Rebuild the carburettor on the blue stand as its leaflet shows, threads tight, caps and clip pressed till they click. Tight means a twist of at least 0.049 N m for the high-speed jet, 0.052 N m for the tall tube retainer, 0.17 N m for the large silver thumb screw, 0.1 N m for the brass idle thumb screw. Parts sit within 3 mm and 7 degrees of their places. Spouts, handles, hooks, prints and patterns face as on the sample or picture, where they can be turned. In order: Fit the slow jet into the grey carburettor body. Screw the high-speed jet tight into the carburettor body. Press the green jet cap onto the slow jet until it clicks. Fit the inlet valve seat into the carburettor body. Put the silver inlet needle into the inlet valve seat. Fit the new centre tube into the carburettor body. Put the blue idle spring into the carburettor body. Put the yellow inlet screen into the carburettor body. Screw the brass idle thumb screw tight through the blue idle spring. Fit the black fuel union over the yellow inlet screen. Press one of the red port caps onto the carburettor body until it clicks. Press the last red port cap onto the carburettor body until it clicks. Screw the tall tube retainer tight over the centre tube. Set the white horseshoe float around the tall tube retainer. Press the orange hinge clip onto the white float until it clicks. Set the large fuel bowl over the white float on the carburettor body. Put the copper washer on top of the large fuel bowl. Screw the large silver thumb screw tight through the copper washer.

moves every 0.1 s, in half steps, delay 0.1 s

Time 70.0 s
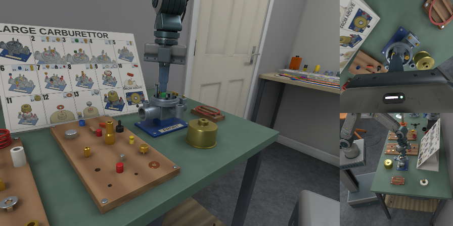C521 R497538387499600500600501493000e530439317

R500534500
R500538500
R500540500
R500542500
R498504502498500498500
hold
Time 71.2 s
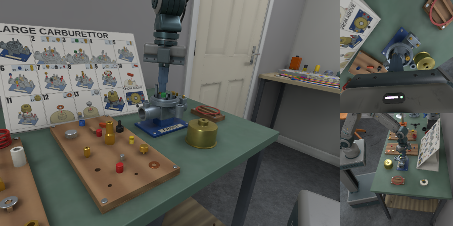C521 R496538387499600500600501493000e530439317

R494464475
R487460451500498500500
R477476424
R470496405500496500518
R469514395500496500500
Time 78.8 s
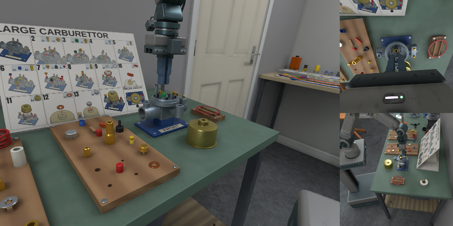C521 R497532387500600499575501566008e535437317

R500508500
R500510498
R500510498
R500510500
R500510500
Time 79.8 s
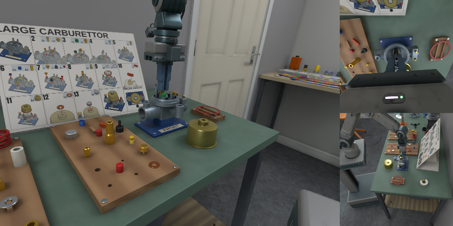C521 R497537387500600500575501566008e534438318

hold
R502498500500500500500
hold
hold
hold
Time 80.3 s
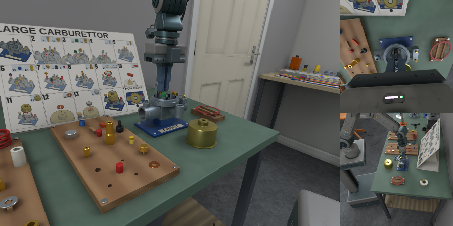C521 R497538387499600500575501566008e534439319

hold
hold
R502498498498500498506
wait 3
R500496500
R500486500
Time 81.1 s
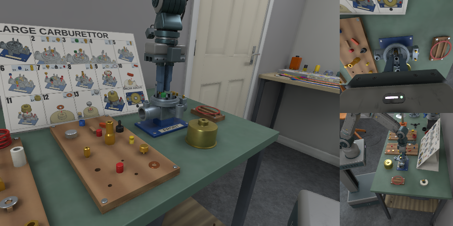C521 R497537387500600499575501566014e534439319

R497472494
R485462478
R470464456
R452478430
R439494412500500500509
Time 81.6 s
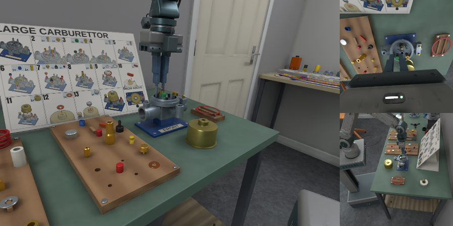C521 R493530381500600499575501566014e535436314

R434508402
R436518402
R436526406
R436532406
R436536408
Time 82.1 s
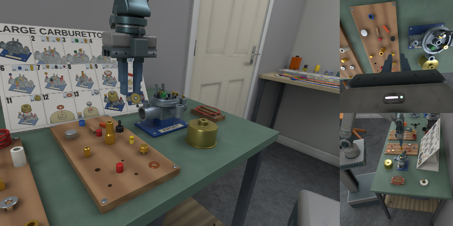C521 R477534357500600499575500566023e532433304

R441542411
R449544422
R456546433
R465544452
R477542467
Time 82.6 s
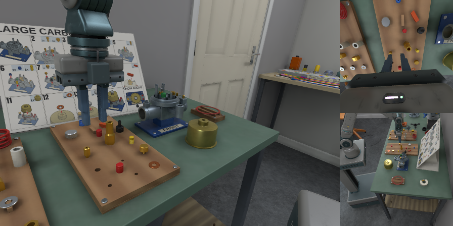C521 R464545336501600499575500566023e524435298

R487532482
R494522489
R497514496
R498508500
hold
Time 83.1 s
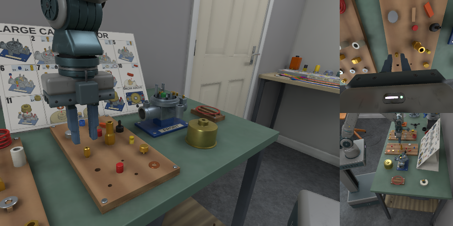C521 R461551333500600499575500566023e519437298

hold
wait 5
R500506500
R500512500
R502520500
R502524500
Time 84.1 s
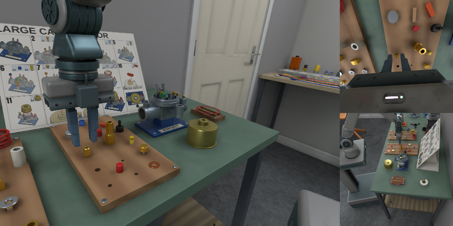C521 R461554333500600499575500566023e518438298

R500522500
R500516500
R500508500
R500504500
R500502500
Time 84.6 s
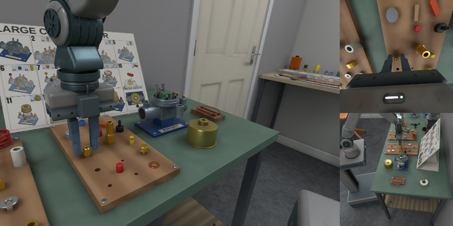C521 R461557333500600499575500566023e517440299

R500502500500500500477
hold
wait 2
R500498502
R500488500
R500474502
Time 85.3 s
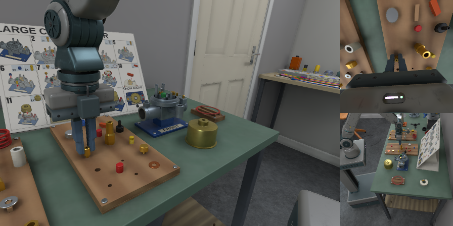C521 R461557333500600499575501566011e517440299

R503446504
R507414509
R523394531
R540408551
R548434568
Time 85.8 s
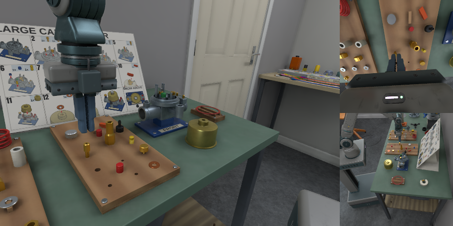C521 R463544335500600500575501566000e523435297

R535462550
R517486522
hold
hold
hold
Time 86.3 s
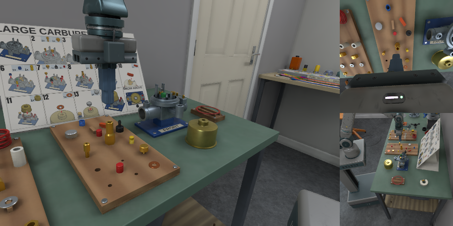C521 R469535345500600499575501566000e529432299

R497506494500500500522
R490514487
R482526476
R477536467
R474542461
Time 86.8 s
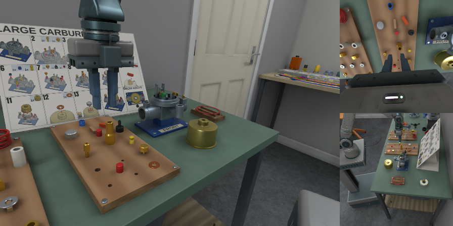C521 R468538343500600499575500566022e528433298

R475540463
R480534471
R485528478
R490520485
R493514491
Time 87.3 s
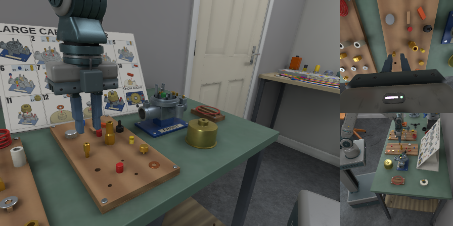C521 R462547334500600499575500566022e522436298

R497508494
R500506498
R500502500
hold
hold
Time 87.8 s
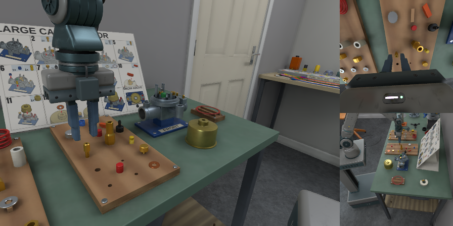C521 R461549333500600499575500566022e520437297

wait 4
R500504500
R500510500
R500520500
R498524500
R498520500
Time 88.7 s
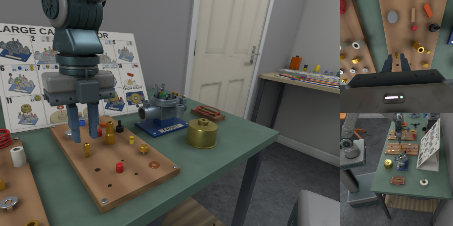C521 R461552333500600499575500566022e519438298

R500514500
R502508500
R500506500
hold
hold
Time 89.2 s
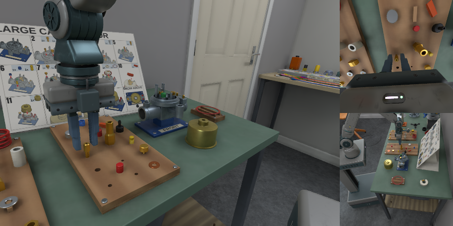C521 R461555333500600499575500566022e518439299

R500498500500500500478
hold
R500500500
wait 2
R502498500
hold
R502494500
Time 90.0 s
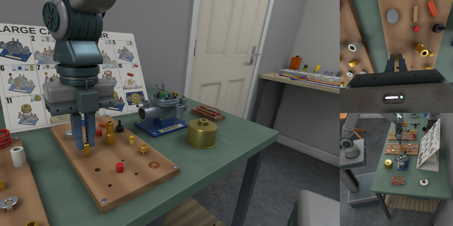C521 R461555333500600499575501566011e518439299

hold
R502490500
hold
R502488500
R502486500
R502482500
R502480500
R502476500
R502474500
R500492500
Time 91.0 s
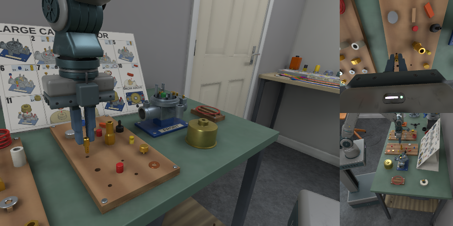C521 R461551333500600499575501566011e520437298

R498494500
hold
hold
hold
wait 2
R502488502
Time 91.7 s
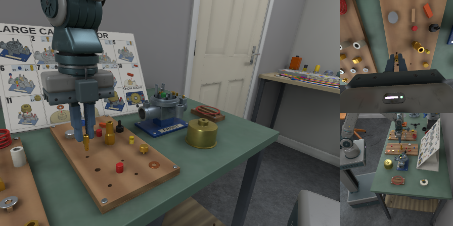C521 R461550333500600499575500566011e520437298

R505474505
R515452520
R527438537
R540432557
R553438571
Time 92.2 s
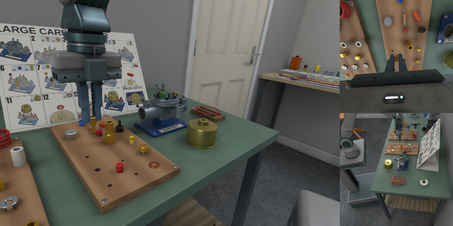C521 R466538340500600499575501566011e527433298

R558446583
R563454586
R565464590
R566472592
R566480594
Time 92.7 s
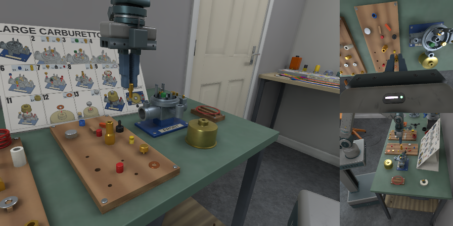C521 R480528360500600499575501566011e534431302

R565486590
R560496584502502500500
R553506573
R540516557
R530522542
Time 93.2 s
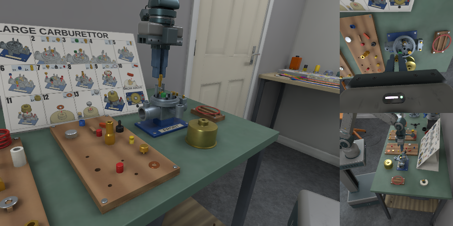C521 R495527381500600499576501565011e536434311

R518524526
R508522513
R503514504
R500508500
R500504500
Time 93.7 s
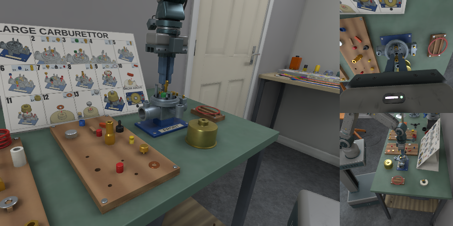C521 R498531386500600499576501565011e536436316

hold
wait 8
R500502500
R500504502
R500508500
R500510500
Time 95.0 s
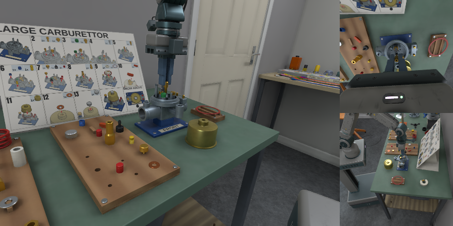C521 R498532386500600499576500565011e536437316

R500512500
R500512500
R500512500
R500510500
R500510500
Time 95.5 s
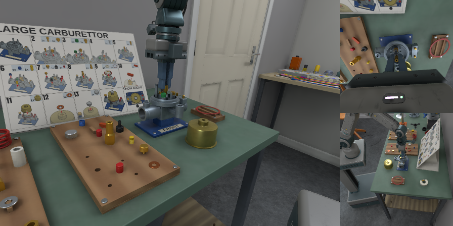C521 R498535386500600499576501565011e535437317

R500510500
R500510500
R500510500
hold
hold
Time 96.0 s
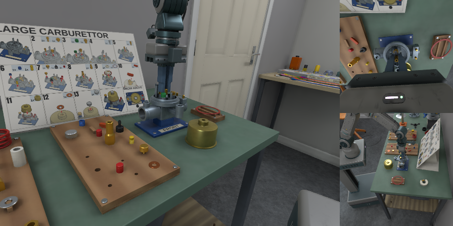C521 R498538386500600499576501565011e534438318

R500502500500498498510
R500502500500498500507
R500502500500500500500
hold
R500498500
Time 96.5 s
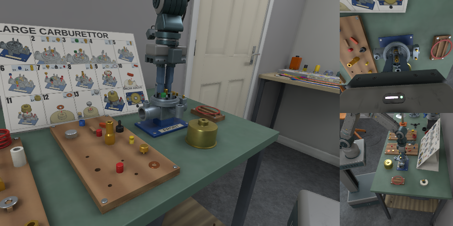C521 R498538386500600499575500566018e534438318

R500488500
R498474498
R489458495
R475450491500500500508
R445462482
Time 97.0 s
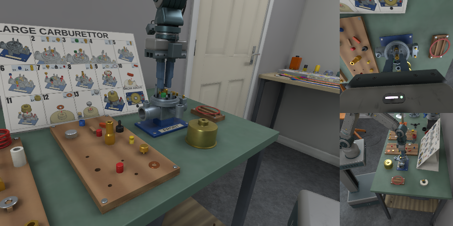C521 R497533386500600499575500566018e535437316

R417486471
R400512466
R396528466
R398540466
R400546468
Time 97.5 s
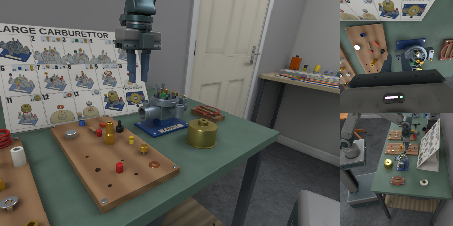C521 R477531379500600499575500566026e527440315

R406550467
R411552468
R419552473
R432550479
R449544483
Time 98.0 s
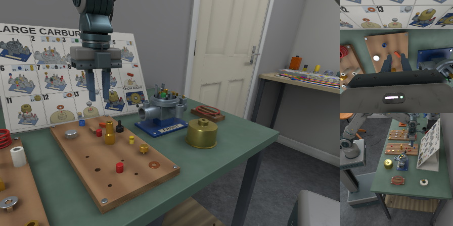C521 R452545370501600499575500566026e510453316

R464536487
R477528491
R488520498
R494514499
R498508500
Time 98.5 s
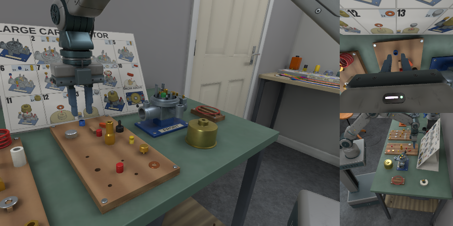C521 R445553368501600499576500566026e506457316

hold
hold
hold
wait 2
R500508498
R500516498
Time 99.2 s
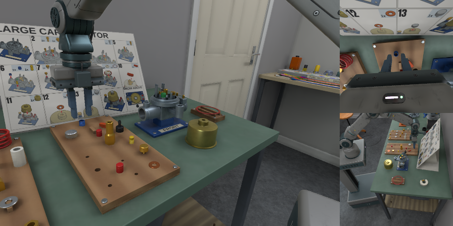C521 R444554368500600499576500566026e505458317

R500520500
R500520500
R500516500
hold
R498502500
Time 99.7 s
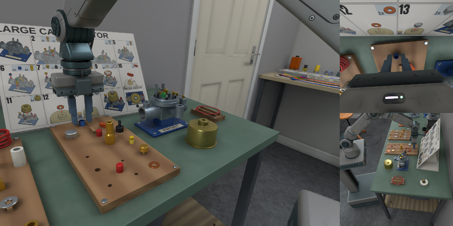C521 R444558367500600499576500566026e504460317

R500500500500500500487
hold
hold
hold
R500498500
R500488500
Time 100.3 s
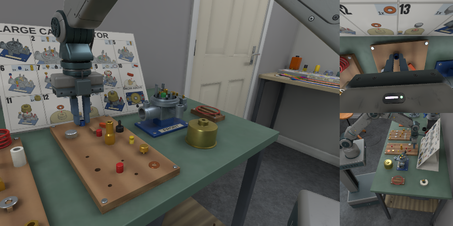C521 R444558367500600499576500566015e504460317

R504474501
R523456505
R548444507
R572438512
R591440513
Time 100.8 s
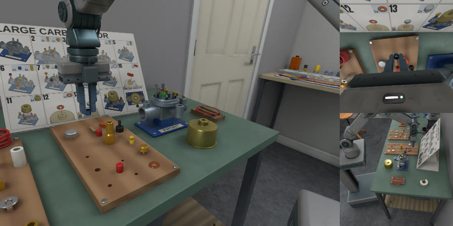C521 R450549368500600500575500566015e509454316

R601450514
R603458514
R595468513
R585476512
R570486510
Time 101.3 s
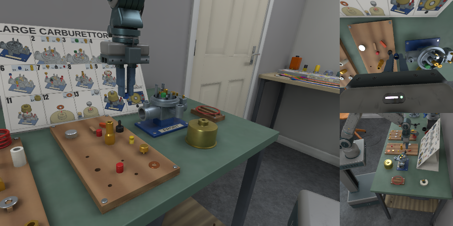C521 R475538372500600500576500566015e525440313

R556494508
R539502507
R525506505
R512508502
R504506499
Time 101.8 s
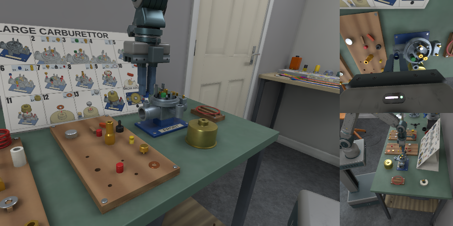C521 R486537374500600499575500566015e532436312

hold
R500502500
hold
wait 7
R500502500
R500504500
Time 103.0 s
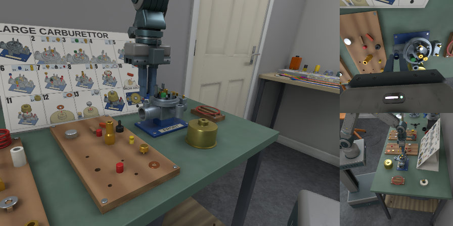C521 R487538374500600499575500566015e531436312

R500506500
R500508500
R500508500
R500508500
R500508500
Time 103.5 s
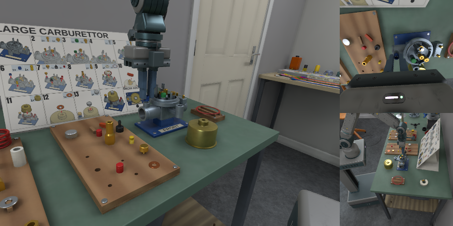C521 R486540374500600499575500566015e531437313

R500508500
hold
hold
R500500500500500500506
hold
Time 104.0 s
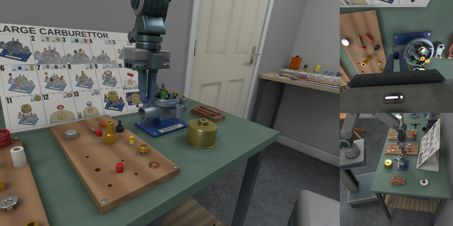C521 R487541374500600499575500566017e531437313

R500498500
R500488500
R499476496
R498468484
R493472467
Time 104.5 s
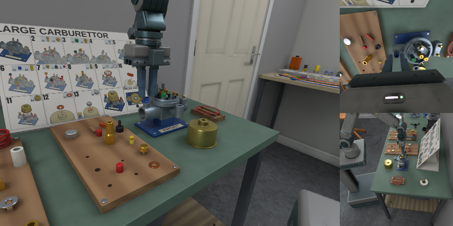C521 R486538373500600499575500566021e531436312

R488502441
R483532424
R483554422
R484558432
R488554445
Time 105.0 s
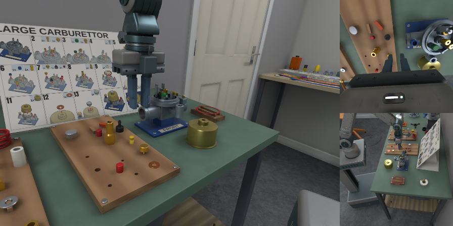C521 R483543357500600500576500566021e532433305

R490546457
R494534473
R498524484
R499514492
R499508496
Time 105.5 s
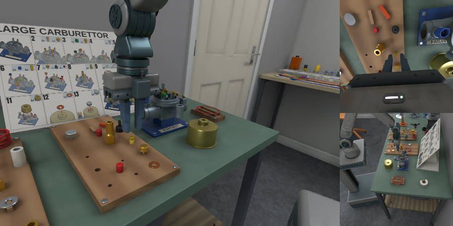C521 R482552349500600500575500566021e528434304

hold
hold
R500500500
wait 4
R500508500
R500516500
R500520500
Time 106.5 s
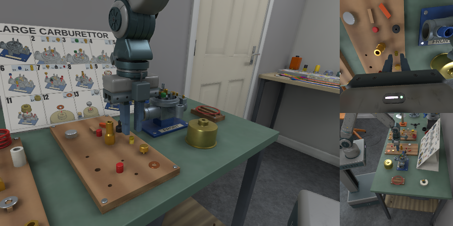C521 R481553349500600500575500566021e528435304

R498518500
R500512500
R500508500
hold
hold
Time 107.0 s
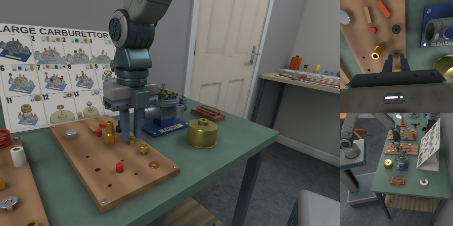C521 R481557349500600499575500566021e526436306

R500500500500500500489
hold
hold
R500500500500500500497
hold
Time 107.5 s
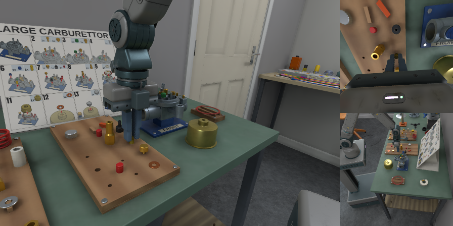C521 R481557349500600499575500566010e526436306

hold
R500498500
R500488500
R500474502
R507450505
R516432514
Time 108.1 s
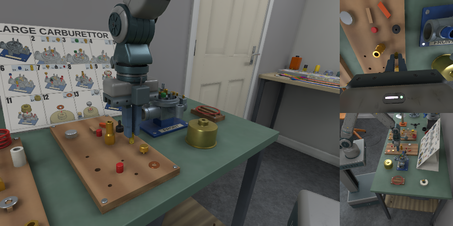C521 R482552349500600499575500566010e528434304

R537424531
R557430548
R571442559
R575456562
R573472560
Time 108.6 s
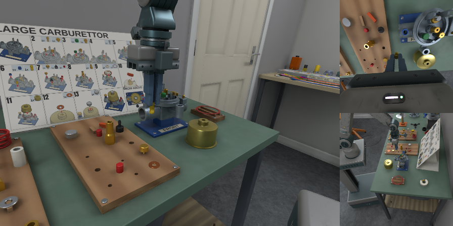C521 R494537359500600500575500566010e538430302

R566482555
R553492545
R541498535
R528506524
R518508516
